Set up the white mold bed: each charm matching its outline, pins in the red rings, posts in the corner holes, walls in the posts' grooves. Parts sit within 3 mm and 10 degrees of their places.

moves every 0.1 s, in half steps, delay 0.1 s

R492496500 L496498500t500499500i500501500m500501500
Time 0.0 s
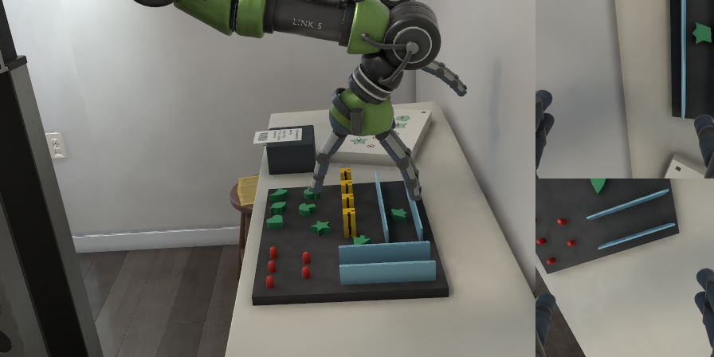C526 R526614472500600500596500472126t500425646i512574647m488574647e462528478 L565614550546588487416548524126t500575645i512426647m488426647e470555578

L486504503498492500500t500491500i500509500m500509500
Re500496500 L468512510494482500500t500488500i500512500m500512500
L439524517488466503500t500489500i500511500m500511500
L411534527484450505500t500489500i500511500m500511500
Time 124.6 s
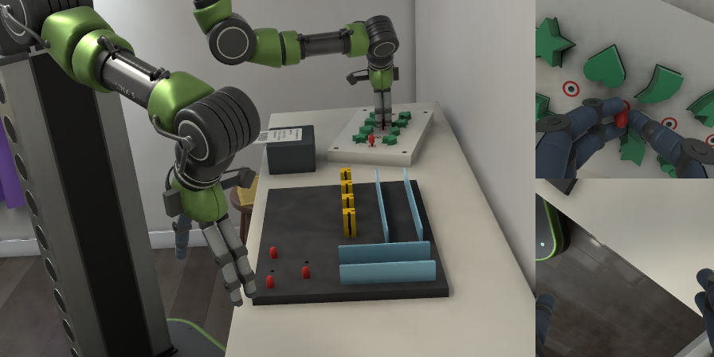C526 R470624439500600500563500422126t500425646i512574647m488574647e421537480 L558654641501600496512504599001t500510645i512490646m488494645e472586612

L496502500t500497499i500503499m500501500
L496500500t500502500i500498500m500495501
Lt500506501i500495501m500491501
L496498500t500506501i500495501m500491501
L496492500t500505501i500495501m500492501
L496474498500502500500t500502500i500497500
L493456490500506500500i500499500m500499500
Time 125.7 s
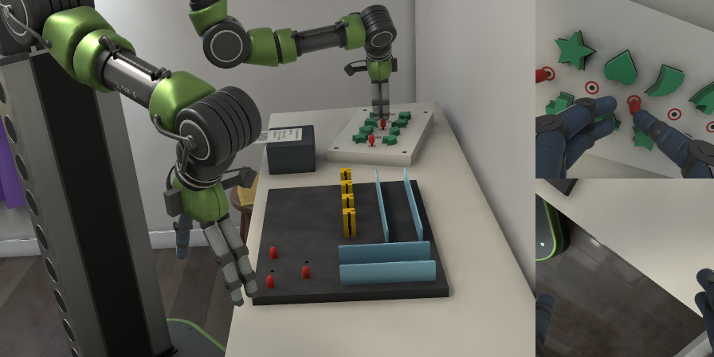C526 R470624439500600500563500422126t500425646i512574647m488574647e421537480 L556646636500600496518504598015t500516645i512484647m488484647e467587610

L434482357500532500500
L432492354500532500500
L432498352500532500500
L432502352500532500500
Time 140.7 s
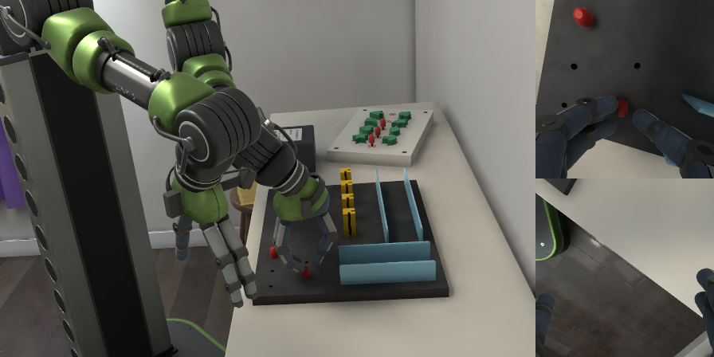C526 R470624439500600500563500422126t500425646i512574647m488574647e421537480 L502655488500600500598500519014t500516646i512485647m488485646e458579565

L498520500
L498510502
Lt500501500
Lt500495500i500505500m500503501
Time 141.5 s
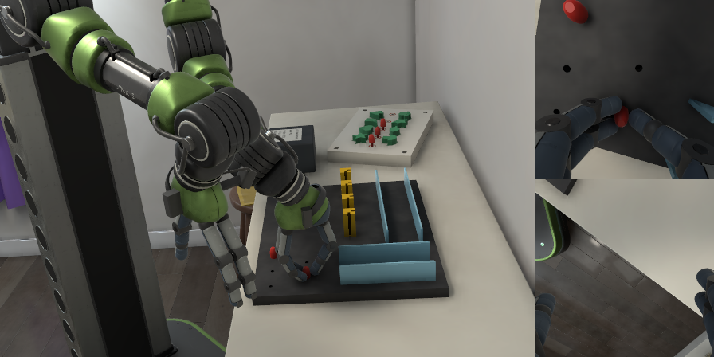C526 R470624439500600500563500422126t500425646i512574647m488574647e421537480 L502659488500600500598500519006t500512646i512489647m488488647e459578564

Lt500498499i500502499m500502499
Lt500495498i500505498m500503498
Lt500491496i500507497m500505497
Lt500490496i500508497m500506497
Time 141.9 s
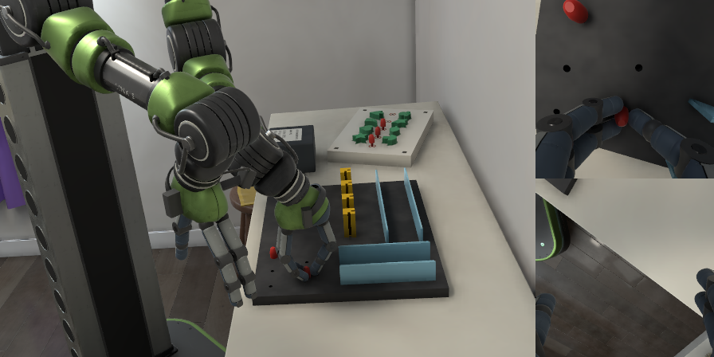C526 R470624439500600500563500422126t500425646i512574647m488574647e421537480 L502659488500600500598500519004t500511646i512490647m488490647e459578564

L498500502
L498496502
L498488502m500506498
L498480502
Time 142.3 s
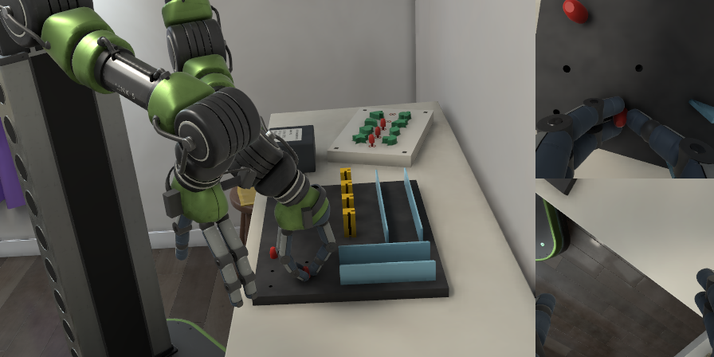C526 R470624439500600500563500422126t500425646i512574647m488574647e421537480 L502659488500600500598500519001t500509645i512491646m488491646e459578564

L498474502
L498472502
L498478502
hold
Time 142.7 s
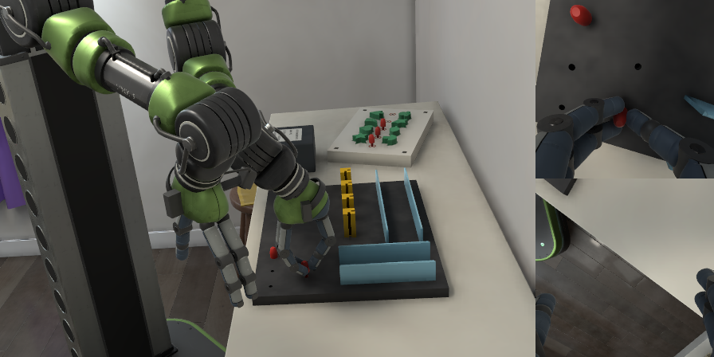C526 R470624439500600500563500422126t500425646i512574647m488574647e421537480 L502656488500600500598500519001t500509645i512491647m488491647e458579565

hold
L500498502
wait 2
L502480508500496500500
L505462520500494500500
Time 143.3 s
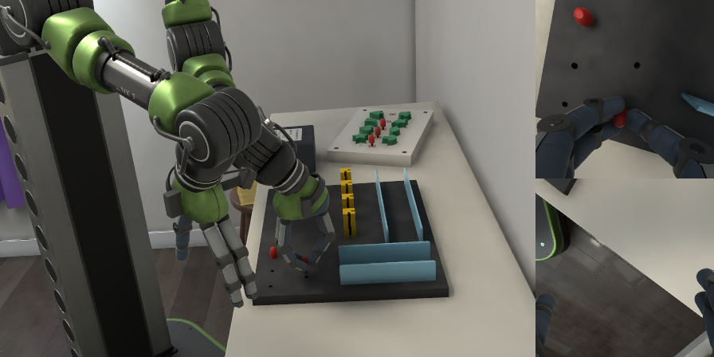C526 R470624439500600500563500422126t500425646i512574647m488574647e421537480 L502654488500600500598500519001t500509645i512491647m488491647e458579565

L517448549500488500500
L527446583500484500500
L538454614500480500500
L546464636500478500500
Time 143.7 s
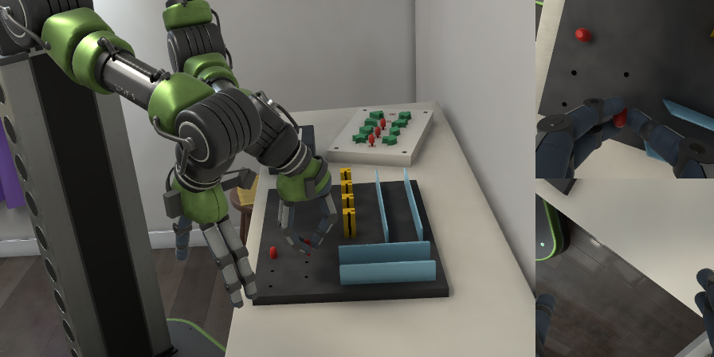C526 R470624439500600500563500422126t500425646i512574647m488574647e421537480 L505647495500600500597500525001t500509645i512491647m488491647e458582571

L550476647500476500500
L553484651500474502500
L551488651500474502500
L551490651500476500500
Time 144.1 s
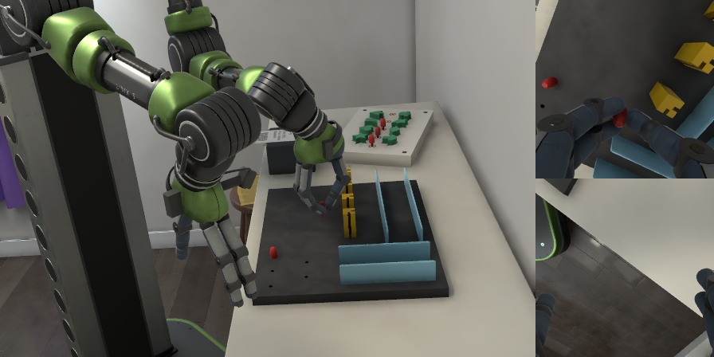C526 R470624439500600500563500422126t500425646i512574647m488574647e421537480 L514642518500600499593501538001t500509645i512491647m488491647e455587588

L551490651500476500500
L551490651502476500500
L551488651502476500500
L552488649502476500500
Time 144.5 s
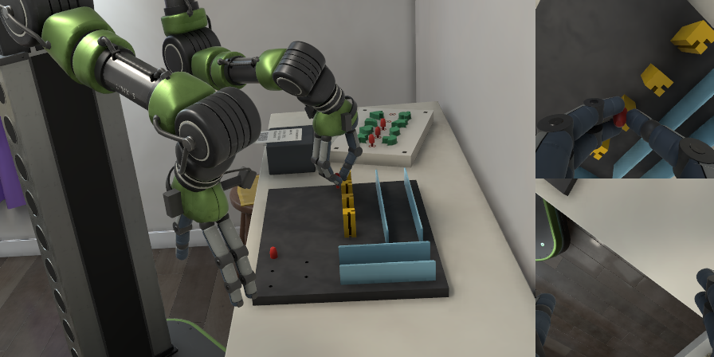C526 R470624439500600500563500422126t500425646i512574647m488574647e421537480 L523641543499600498586502551001t500509645i512491647m488491647e451590600

L552488649500476500500
L552490649500474500500
L551490651500474500500
L551490651500476500500
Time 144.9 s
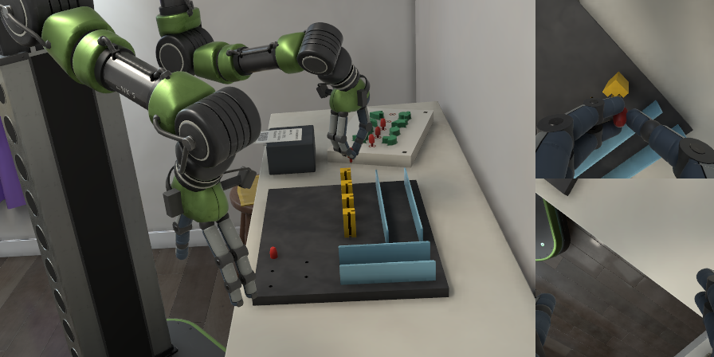C526 R470624439500600500563500422126t500425646i512574647m488574647e421537480 L532639568498600498578503563001t500509645i512491647m488491647e447590606

L553490651502476498500
L553490651502476498500
L553488651502476498500
L553488651500476500500
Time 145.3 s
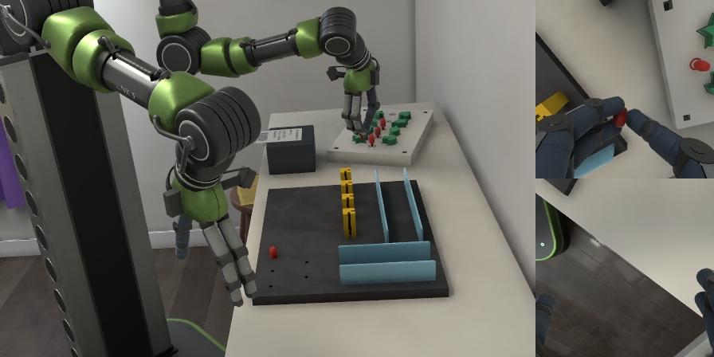C526 R470624439500600500563500422126t500425646i512574647m488574647e421537480 L540638590498600497569503572001t500509645i512491647m488491647e447590606

L553488651500476500500
L555490651500476500500
L555490651502476500500
L553494651502476500500
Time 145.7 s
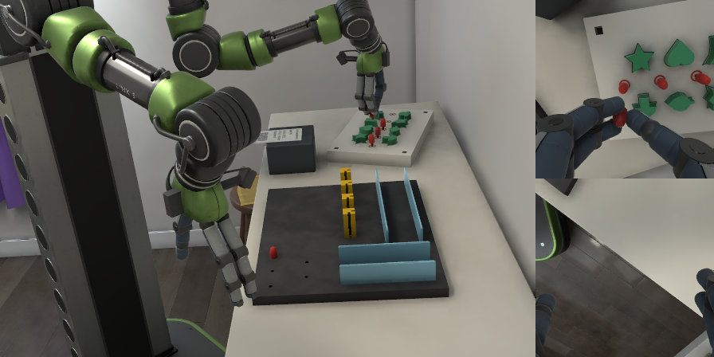C526 R470624439500600500563500422126t500425646i512574647m488574647e421537480 L550636619498600496557504582001t500509645i512491647m488491647e455590607

L552504649502474500500
L550520643500476500500
L538550614500478500500
L526576579500484498500
